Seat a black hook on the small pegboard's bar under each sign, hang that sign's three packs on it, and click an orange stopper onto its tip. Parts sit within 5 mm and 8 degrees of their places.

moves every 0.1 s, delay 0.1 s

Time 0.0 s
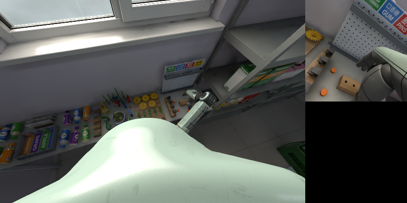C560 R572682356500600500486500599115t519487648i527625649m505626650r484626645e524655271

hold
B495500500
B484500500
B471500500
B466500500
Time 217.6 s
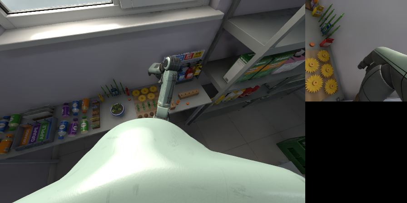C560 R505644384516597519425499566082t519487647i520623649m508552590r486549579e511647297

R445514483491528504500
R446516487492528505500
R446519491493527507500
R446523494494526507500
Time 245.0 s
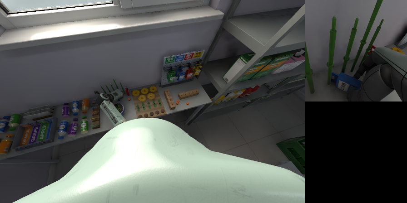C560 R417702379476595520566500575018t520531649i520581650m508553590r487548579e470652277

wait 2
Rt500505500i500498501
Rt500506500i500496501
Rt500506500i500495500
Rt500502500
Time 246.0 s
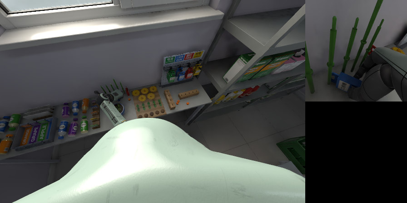C560 R416702379476595520566500575007t520537649i521575650m508552589r487549579e470652277

Rt501512497i502489497m500500496r500500496
Rt501512497i502489497
R502499499m500500496r500500497
R504498497i501489497m500500496r500500497
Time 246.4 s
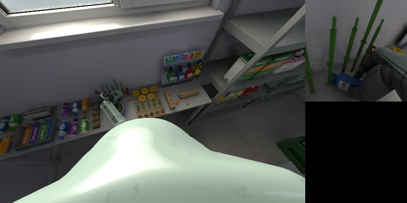C560 R417702379476595520566500575004t520539648i521573650m508552586r487549576e470652277

R508496494m500500496r500500497
R514494490500499500500m500500496r500501497
R522492488500497500500i502490497m500500496r500501497
R531492487500494500500t501509497i501492497r500501497
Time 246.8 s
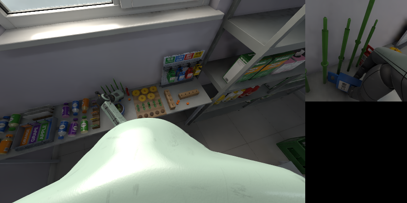C560 R420700376476595520565500576005t520539648i521573650m508553581r487549572e474654274

R540494487500490500500t501508498i501493498m500500497r500501497
R548496488500487500500m500501497
R546497490500487500500t501510497i502490497r500501498
R536498492500489500500m500501499r500501499
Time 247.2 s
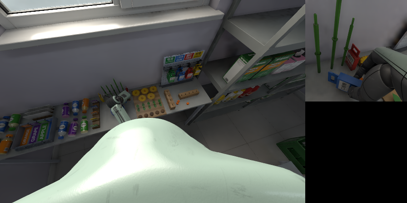C560 R434697371474595517556500583005t520539648i521573650m508553578r487550569e487659263

R521499496500493500500
R508500499t501511497i501489497
R501500500
hold
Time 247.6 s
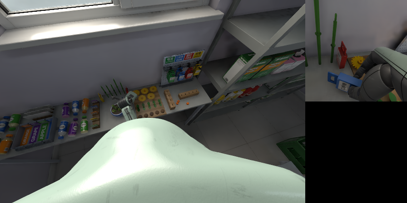C560 R447697368471595514544500590005t520539648i522573650m508554576r486551568e493661256

hold
R500504499501500501500t501510498
R500508498502500502500i501490497
R500510499t501509498
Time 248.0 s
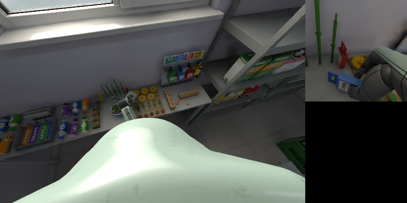C560 R447697368471595514544500590005t520539648i521573650m508554576r486551568e493661256

R500509500t501508498i501492498
R500507500t501506498i501494498
R500505500t501505499i501495499
Rt501504499i501496499m500500502r500500501
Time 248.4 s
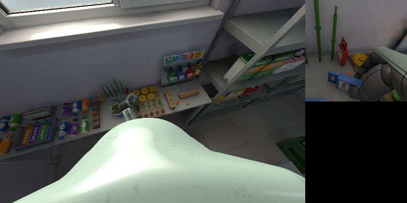C560 R447701368470594515544500590005t520539649i521574650m508554576r487551568e494661254

Rt501505499i501495499r500499502
hold
Rt501504499i500495499m500500502
Rt500503499i500497499m500500501
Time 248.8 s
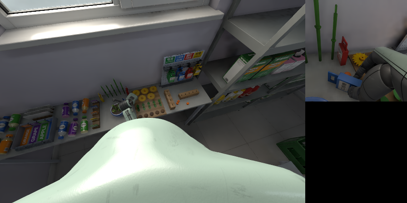C560 R447702368470594515544499590006t520539649i521574650m508554578r487551569e494661254

Rt500501500i500499500
Rt500499500i501500500m500500499
Ri500501500
Rt500499500
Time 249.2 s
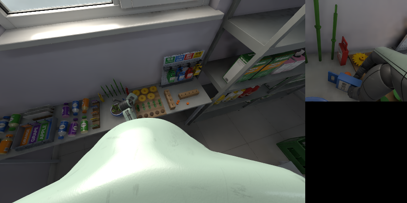C560 R447702368470594515544499590007t520538649i521575650m508554578r487550570e494661254

Rt500499500i499501500
Rt500497500i499503500
Rt500494500i499506500m500500502r500499503
Rm500498505r500499506
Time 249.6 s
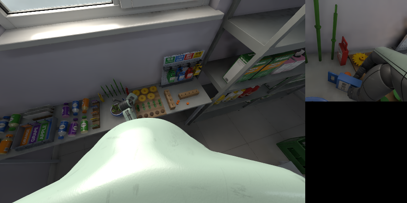C560 R447702368470594515544499590010t520536649i521576650m508554578r487550570e494661254

Rt500496500m500499504r500499507
Rm500497506r500499506
Rm500498505r500499504
Rm500499504
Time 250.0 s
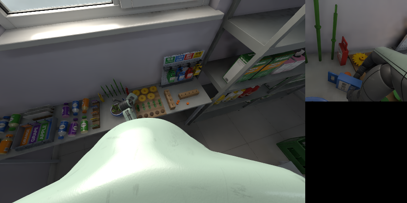C560 R447702368470594515544499590017t519531649i520582650m508552583r487549577e494661254

R499500501498500497500m500501502
R497500502496499493500m500501502r500500501
R494499504494498487500
R492499505492498482500m500501502
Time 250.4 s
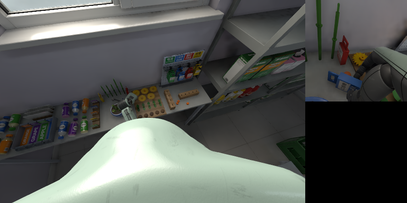C560 R447702368475596512543500590017t519531649i520582650m508551587r487548579e492661257

R489499506489498477500
R488500507488498474500
R488500507488499475500m499501501
R489500505489499476500
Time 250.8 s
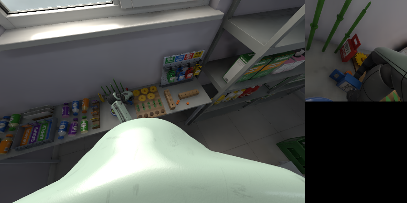C560 R444702370507600497541500591017t519531649i520582650m508552589r487548580e480656272

R490500504490499478500m500501501
R491501504492500481500
R492502503493500484500
R493502503494500486500
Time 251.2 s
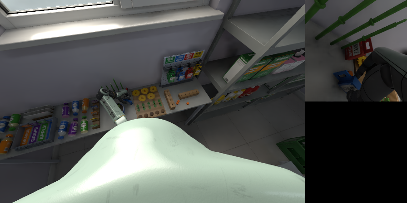C560 R441702371539590483540500592018t519531649i520582650m508552590r487548580e465647286

R495501502496500490500
R498500501498500496500
hold
R501500499500500500500
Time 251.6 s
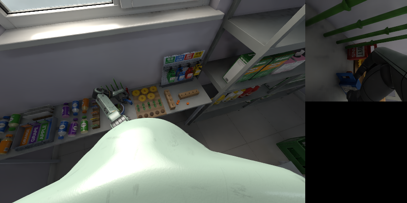C560 R440702372553582477540500592018t519531649i520582650m508553590r487548580e457640292

hold
hold
Rt500503500i500496500
Rt500505500i500494500
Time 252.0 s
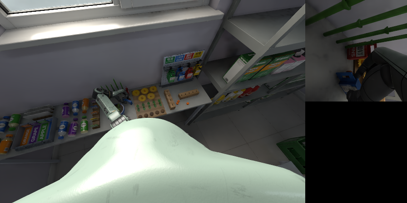C560 R440702372553582477540500592018t519531649i520582650m508553590r487548580e457640292

R500500500t500505500i501494500
Rt500505500i501495500
Rt500500499i500498500
Rt500504499i500494499m500500499r500500499
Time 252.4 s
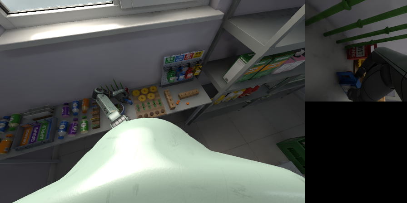C560 R440702372553582477540500592009t520536649i521575650m508553590r487548580e457640292

R500499500t500509498i501490497m500499496r500500497
R500495500t501513497i502486496r500500496
R502489500i502488496m500500496
R506480500t501511497i501490497m500500496r500500497
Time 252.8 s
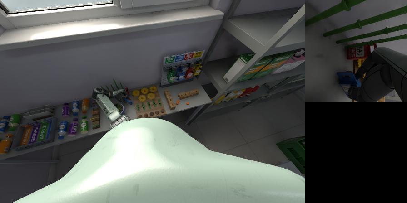C560 R440701372553582477540500592005t519538648i521572650m508552587r487548577e457640292

R513474500t501509498i501492498m500500496r500500497
R525469500t501508498i501493498m500500496r500500497
R537467500t501507498i501494498m500500496r500501497
R545468501500500501500t501505499i501495499m500500496r500501497
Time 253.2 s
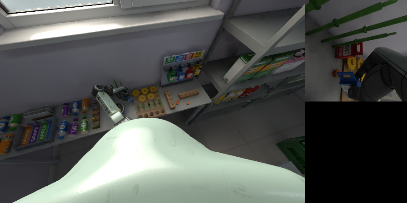C560 R446691372552582477540500592005t519538648i521572650m508552582r487548573e462644289

R551470501501501502500t501503499i501497499m500501497
R556474500503501504500m500501500r500501499
R559479499505502506500t501503500i500497499m500500502r500501501
R562484499507503509500t501504499i500496499m500500503
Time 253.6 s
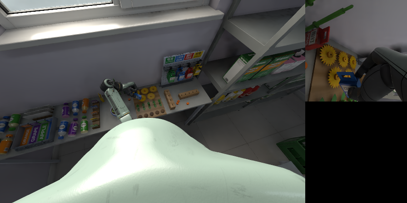C560 R467677372548585479541499591007t520537648i522573650m508553578r487550570e474651284

R562489499508503512500t501508498i501492498m500500501
R559494499509503514500t501507498i501493498m500501498r500501498
R556497499510503514500t500506499
R553498498510503513500m500500498
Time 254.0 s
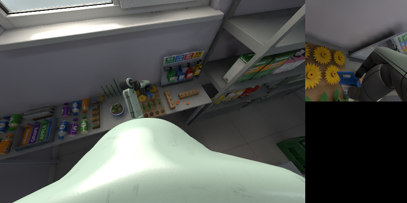C560 R493673372530595488545497589006t520538648i521572650m508553580r487551571e489656276

R551499498510503513500i500494499
R550499499509503513500t501505499i501496499
R549499499509503513500t501504499i501496499m500500501r500499501
R548500499509504513500t501503499i501497499m500500503r500499502
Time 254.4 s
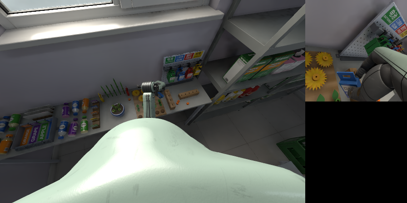C560 R515672372509600501550494587006t520538649i521573650m508553578r487551569e499659268

R547500498509504512500t501502499i500498499m500499504r500499503
R546499498509503512500m500499504r500499504
R546500498509503512500t500502500m500500503
R548502499509503513500t500506499i500494499
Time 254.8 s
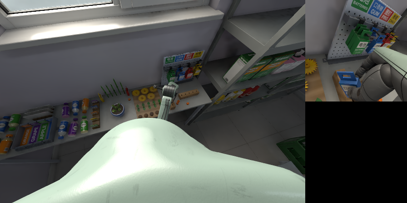C560 R535672372489598515555493583007t520537648i521573650m509552582r487550573e505660264

R549504499509503513500t500510497i501490497m500500498r500500498
R550507498510504514500t501511497i502489497m500500496r500501497
R553511498511504515500t501508498i501492498r500501497
R554516498511504516500t501506499i501494499m500500496r500501497
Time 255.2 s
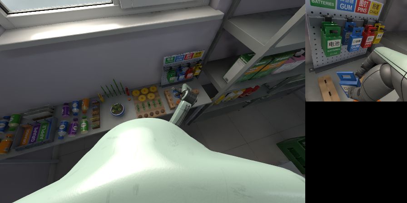C560 R556674372470591529560494580005t520538648i521572650m509553581r487550572e512659264

R551520498511504516500t501505499i500495499m500501497
R547523499510504515500t501504499i500496499m500501499
R542524499509503513500t501503499i500497499m499500502r500500501
R537524499508503511500t501502499i500498499m499499504r500499503
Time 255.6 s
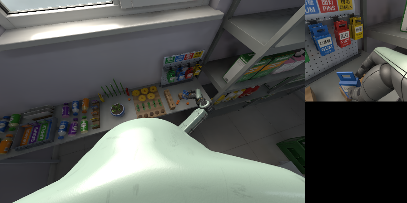C560 R578681372451575545565497576006t520538648i521573651m509554577r487551569e524656266

R532522499507503510500m500499504r500499504
R527520499506503509500t500502500m500500504r500499504
R519515500504502506500t501504500i501495499m500500503
R508507500502501503500t501508499i502492498m500500499r500500499
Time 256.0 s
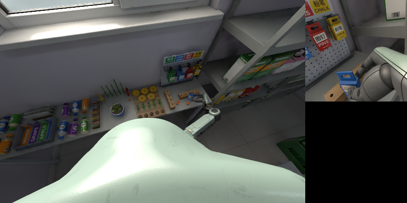C560 R593690371442560555568500573007t520537648i521573650m508553582r487550573e536652269

Rt501508498i501492498m500500496r500501497
Rt501507498i501494498
Rt500505499i500495499r500501498
Rt500504499i500496499m500500501
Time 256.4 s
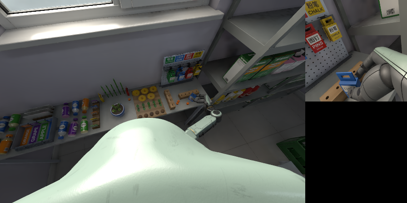C560 R595692371440557556569500572006t520538649i521572650m508553580r487550572e538651270

Rt500502499i500497499m500500502r500499501
R500504500501500499500i500497499m500500504r500499503
R500508500502500499500m500500504r500499504
R499511500m500500504r500499504
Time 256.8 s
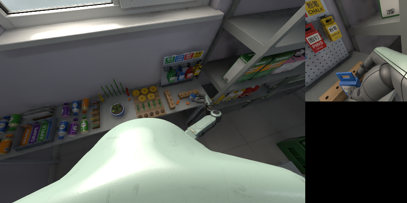C560 R595693371441557557569499572007t519537648i521573650m508553582r487550572e538651270

R500512500501501500500t501506499i501494499m500500501r500500501
R500510500t501507498i501493498m500500498r500501498
R500506500t501507499m500500496r500500497
R500503500t501505499i501495498r500500497
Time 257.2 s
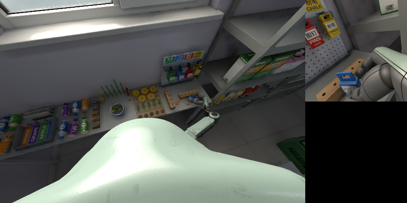C560 R595697371441556558569498572006t520537648i521572650m508553584r487550574e538650270

Ri501496499
Rt501504499
Rt501505499
Rt501504499i500496499
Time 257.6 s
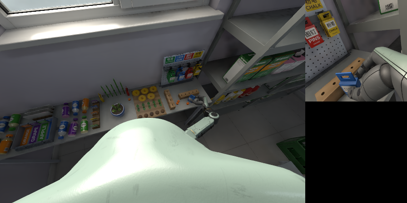C560 R595698371441556558569498572006t520537648i522573650m508553581r487550572e538650270

Rt500502500i500499500
Rt500499500i500501500
hold
Rt500499500i500501500
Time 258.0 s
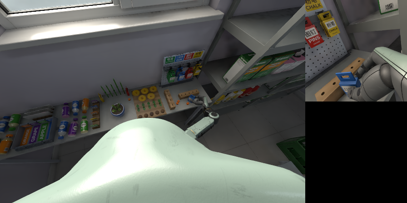C560 R595698371441557558569498572007t520537649i521573651m508553581r487550572e538650270

Rt500499500
Rt500497500i500503500
Rt500494500i499507500m500500502r500500502
Rr500499505
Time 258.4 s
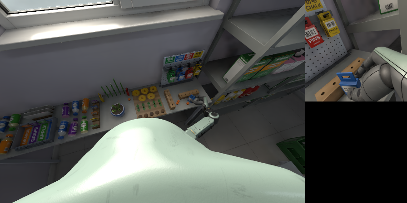C560 R595698371441557558569498572010t519535649i521575651m508553581r487550572e538650270

Rt500497500m500500503r500499506
Rm500500503r500499505
Rr500500503
Rm500500503r500500502
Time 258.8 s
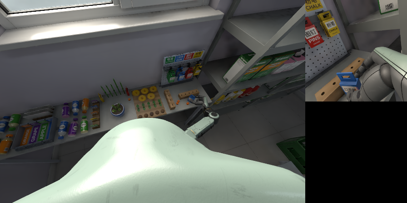C560 R595698371441557558569498572017t519530649i521581651m508552584r487549577e538650270

R501497499
R503493497m499500503
R507487494m499500503
R509482491
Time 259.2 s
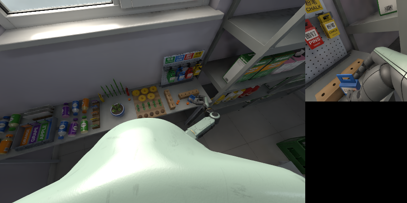C560 R596696370442557558570498572018t519530649i520581651m508552588r487548580e538650270

R509482491
R507486493500499500500
R504492497
R501497499
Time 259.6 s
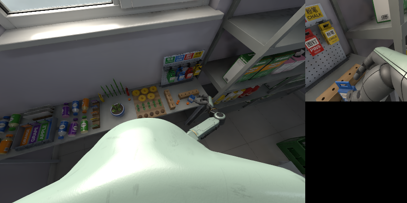C560 R599689367441557558569498572018t519530649i520582651m508552589r487548580e540650269

hold
hold
R499499500500503500500i499500499
R497497499499508500500t500497500i499504499
R494494498498514500500t500493500i499507500
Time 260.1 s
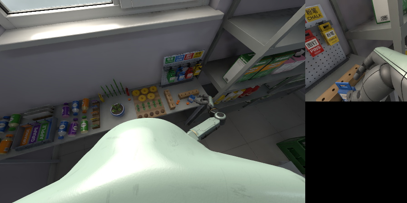C560 R599689367442557559570498571018t519530649i520581650m508552589r487548580e539651268

R492492498498519500500t500490500i499510500
R491491498498521501500t500489500i499511500
R490491498498522500500t501490500i500510500
R491492498498521500500t500494500
